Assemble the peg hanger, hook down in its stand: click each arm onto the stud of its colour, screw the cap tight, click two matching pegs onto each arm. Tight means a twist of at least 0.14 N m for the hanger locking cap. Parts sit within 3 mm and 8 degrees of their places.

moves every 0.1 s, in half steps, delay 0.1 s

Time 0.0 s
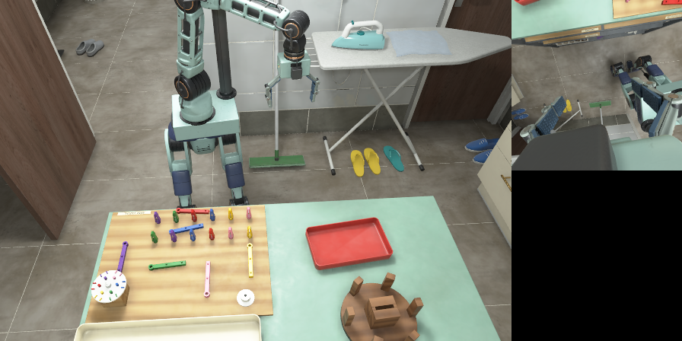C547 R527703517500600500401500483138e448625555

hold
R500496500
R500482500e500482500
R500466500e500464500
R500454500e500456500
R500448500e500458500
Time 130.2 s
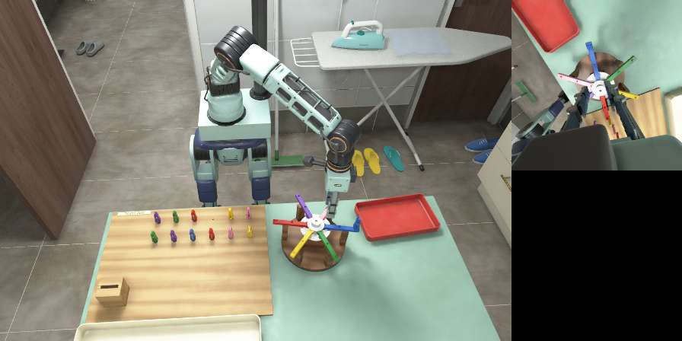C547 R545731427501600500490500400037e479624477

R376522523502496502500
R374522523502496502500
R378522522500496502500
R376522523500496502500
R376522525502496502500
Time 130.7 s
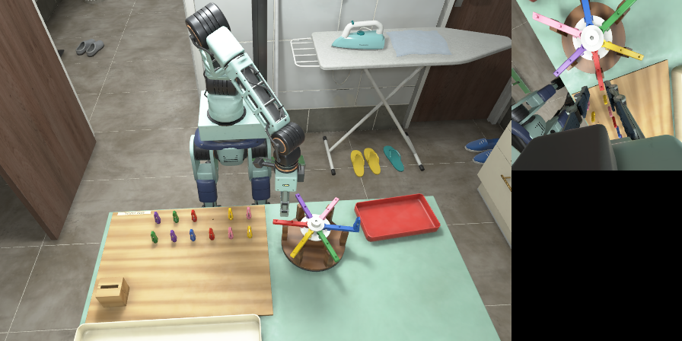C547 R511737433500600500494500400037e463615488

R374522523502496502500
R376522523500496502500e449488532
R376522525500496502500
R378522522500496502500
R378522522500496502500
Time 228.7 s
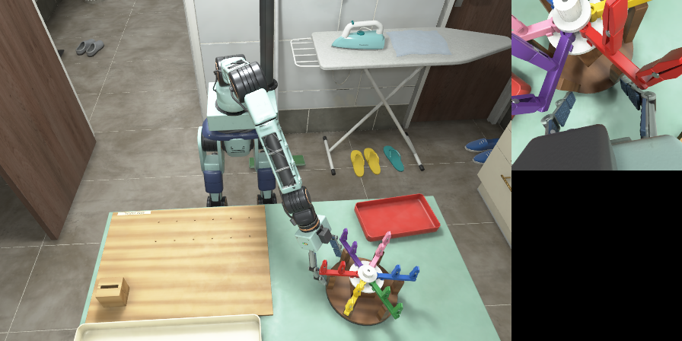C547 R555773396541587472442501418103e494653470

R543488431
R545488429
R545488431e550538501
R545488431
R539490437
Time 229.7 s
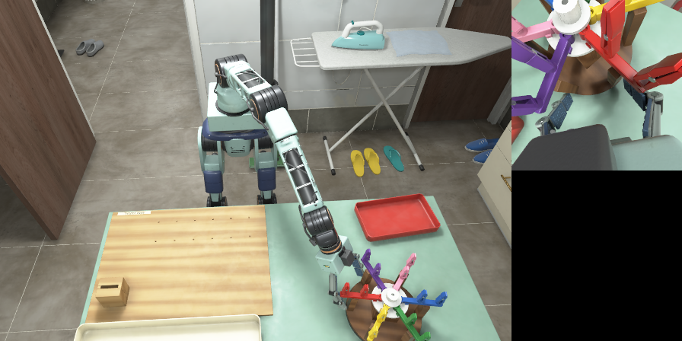C547 R566772379541586470441500419114e505666468

R489500507500504500492
R496500502500502500500
R500500502
hold
hold
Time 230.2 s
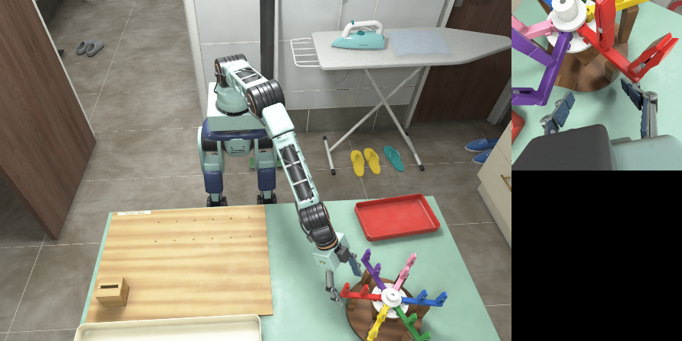C547 R564771380541586468439500421106e503663469

hold
R492486505
R483470512
R470442521
R461422530
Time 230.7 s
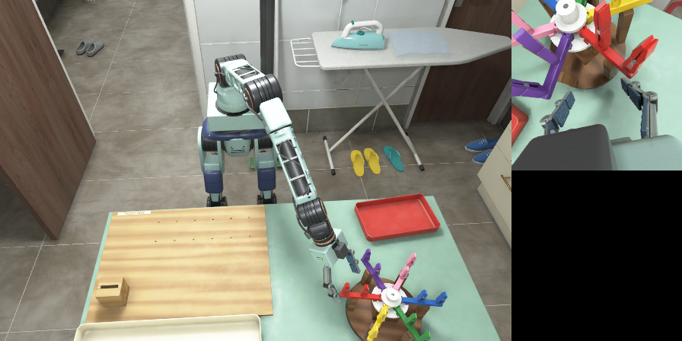C547 R561767382541586468439499421106e502659469

R455406533
R454404535
R456406535
R457412533
R467428528
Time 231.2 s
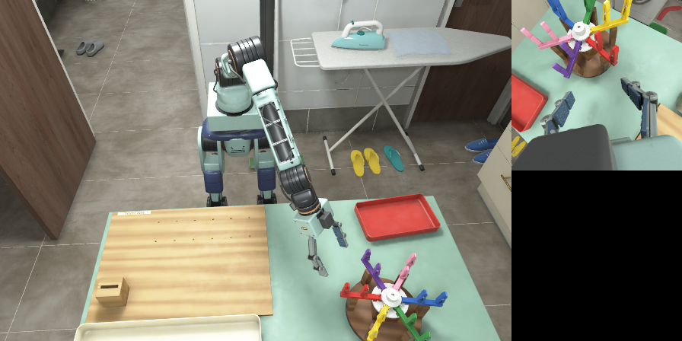C547 R550742391541585468439499421106e492636480

R474446521
R487472509
R496492502
hold
hold
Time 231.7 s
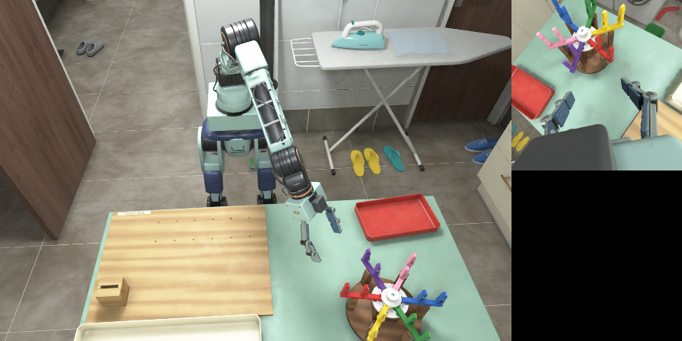C547 R545733395541586468439500421106e488627487

hold
hold
R518506518500494504460
R541514540501488510460
R563520562502484516460
R577526576500480520460
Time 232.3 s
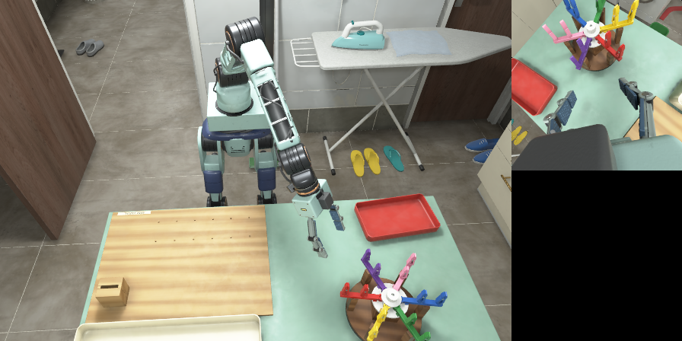C547 R553735403537588472446496416086e494627489

R581528582500476522460
R581526582502476522464
R581528582504476522500e576510530
R584528583504476520500e575516528
R584528583506474519500e569520527
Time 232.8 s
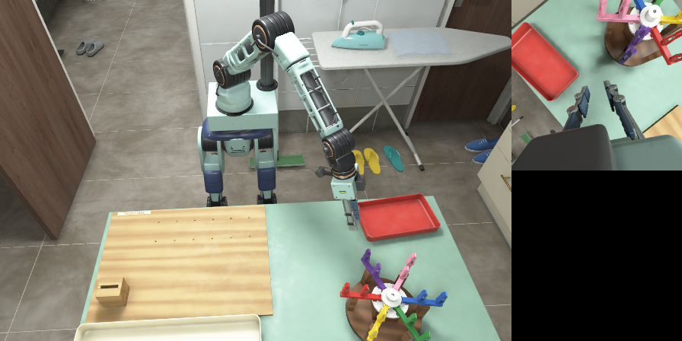C547 R575743425525595481468490406036e514628497

R581528582506474517500
R581528580506474517500
R581528582506474517500
R581526582508476515500
R584528583508474515500
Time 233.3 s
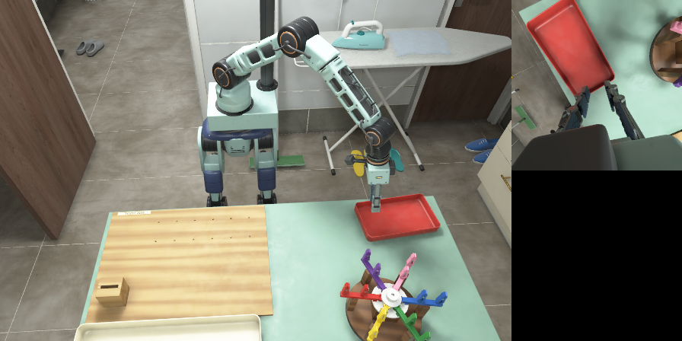C547 R597750448511599492493492401036e531637503

R581530580508474515500
R579534580510474515500
R563542564507480511500
R545548545507486505500
R523542524504492502500
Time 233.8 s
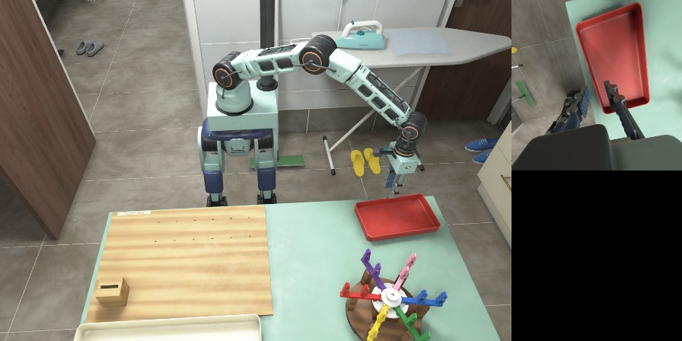C547 R615759465500600499513499401036e544651506

R507530507
R502516500
hold
R500500500
hold
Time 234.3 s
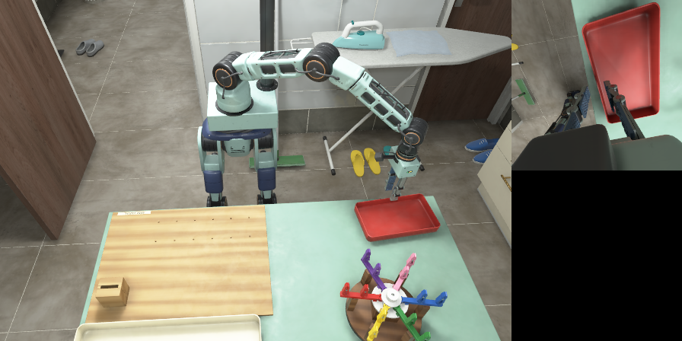C547 R616765467500600500515500401036e547657506

R498500500
R494510499
R490520497
R494532497
R498540498
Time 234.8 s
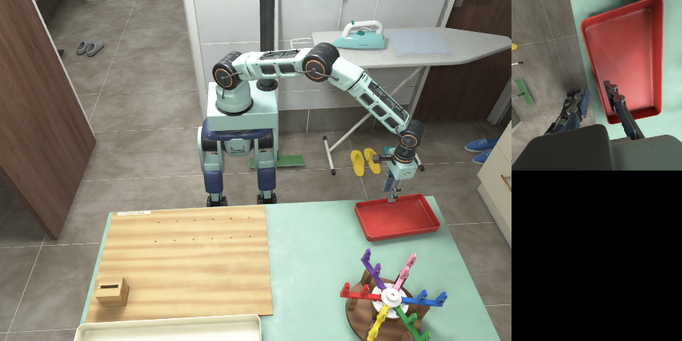C547 R615769466500600500515500401036e547658505

R500536500
R500526500498500500500
R500512500
hold
hold
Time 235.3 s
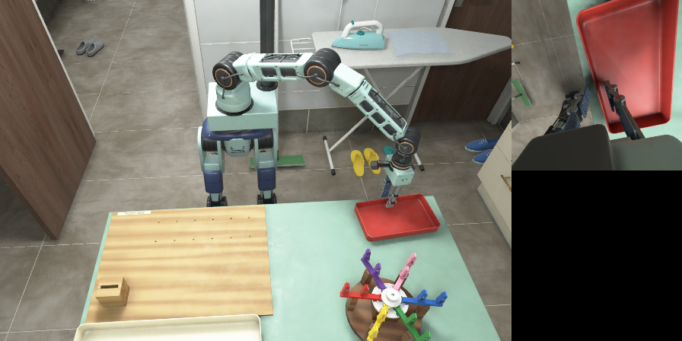C547 R615775467500600500515500401036e548662505

R500500500500500500464
hold
hold
hold
hold
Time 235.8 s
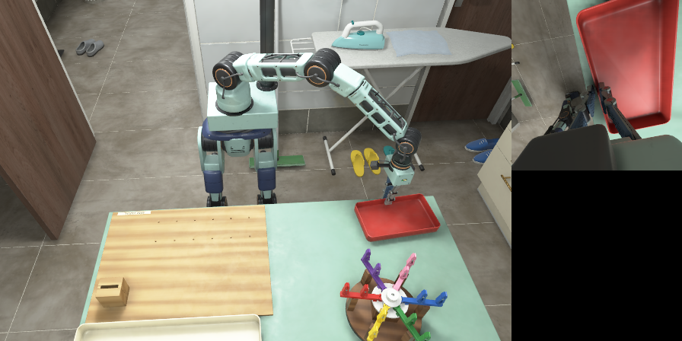C547 R615775466500600500515500401005e548662505

hold
hold
R493500495
R483500490
R466500480
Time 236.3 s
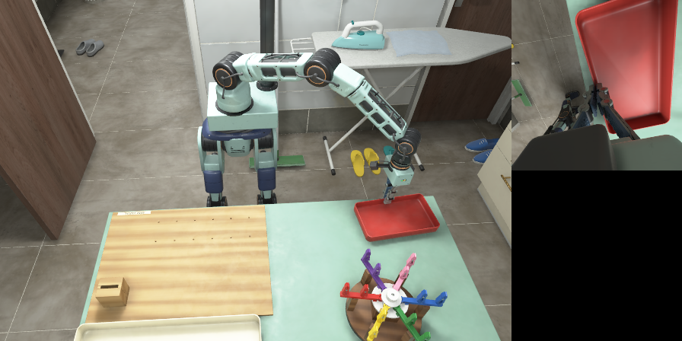C547 R614775466500600500515500401002e548661504

R453500473
R444500470
R444500470
R446500470
R446500470
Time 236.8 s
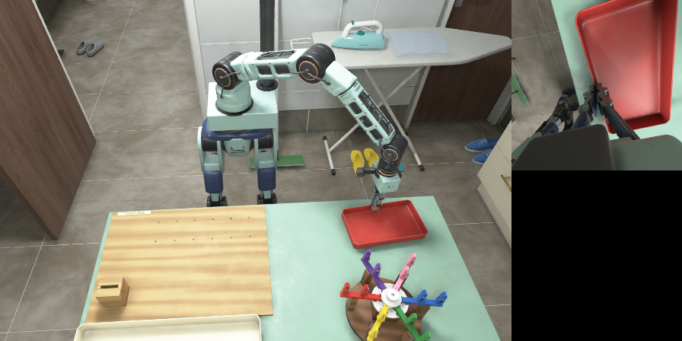C547 R601775458500600500515500401002e542655500

R446500470
R446500470e478482486
R446500470e479484488
R446500470500498500500
R444500468
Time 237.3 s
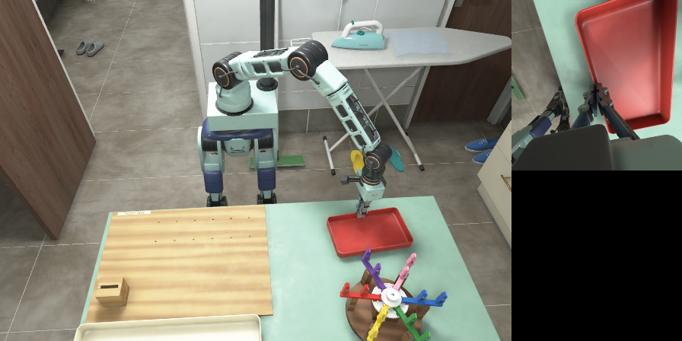C547 R586775450500600500516500401002e535650496

R446500470
R446500470
R448500469
R461500478
R476500486500500502530
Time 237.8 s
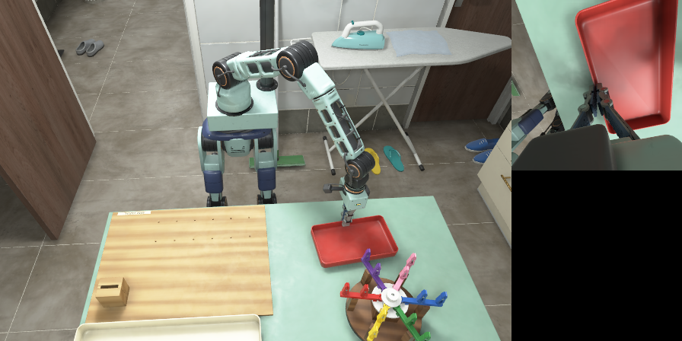C547 R571775442500600500516500401002e526646490

R489500495
R496500498
hold
hold
hold
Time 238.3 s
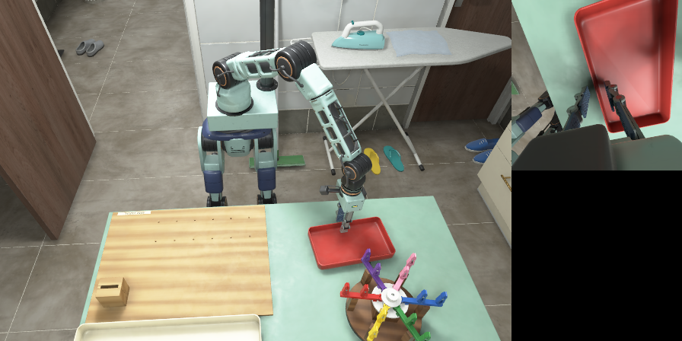C547 R569775441499600500516500401036e525646489

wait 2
R500478500
R500454500
R500434500
R498426502
R500420500500500500500
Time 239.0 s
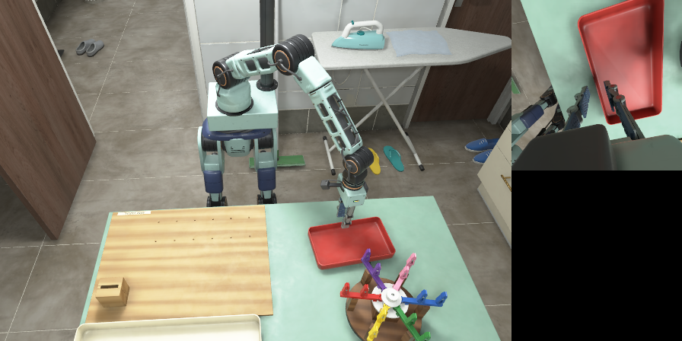C547 R570764441500600500516500401036e522639493

R500416500
R500416500
R498420500
R498420500
R500420500
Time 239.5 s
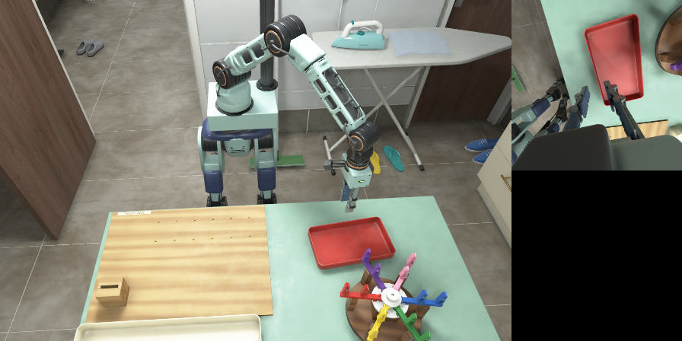C547 R569743441500600500516500401036e517630498

R502420500
R500418500
R500418500
R500426500e494484519
R500454500
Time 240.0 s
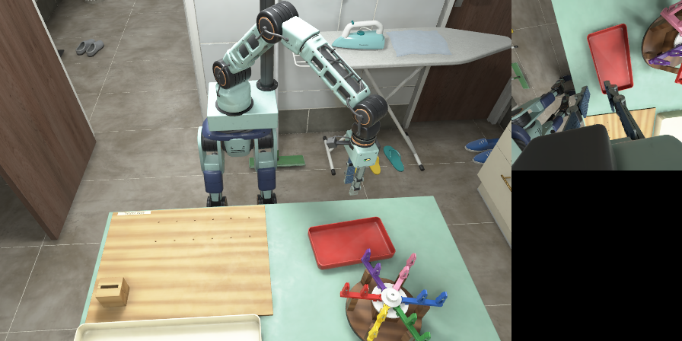C547 R569719441500600500516500401036e513623504

hold
hold
hold
hold
hold
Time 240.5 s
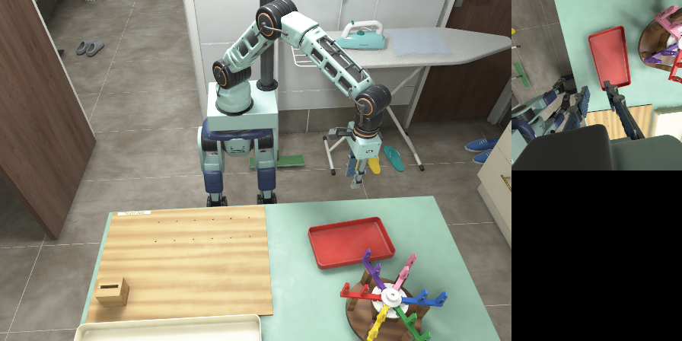C547 R569715441500600500516500401036e513622504

hold
hold
hold
hold
hold
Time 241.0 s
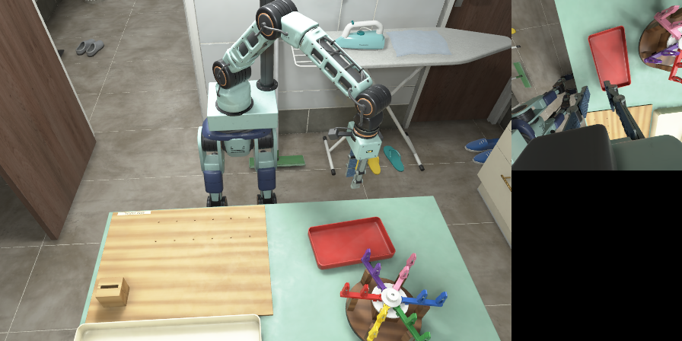C547 R569715441500600500516500401036e513622504

hold
hold
hold
hold
hold
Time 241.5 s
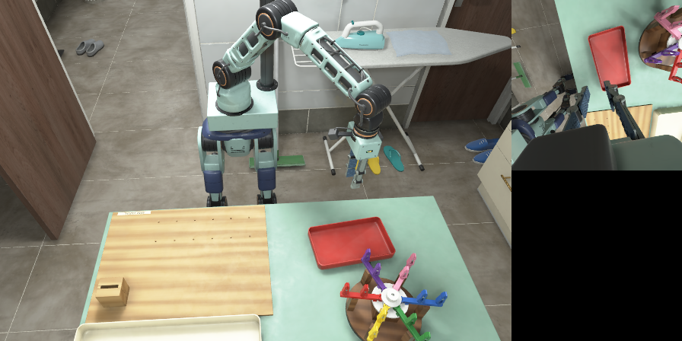C547 R569715441500600500516500401036e513622504

done
